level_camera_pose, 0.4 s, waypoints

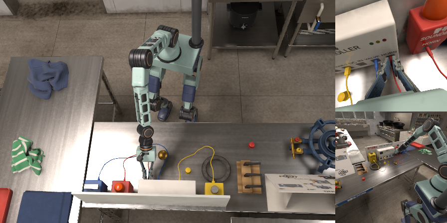R -224 1690 432, -3 73 -68, -100 -1 4, 9. Base. Camera 1758, -6 90 44, 100 7 0
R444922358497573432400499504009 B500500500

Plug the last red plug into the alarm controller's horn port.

R444922359498574432400500503024
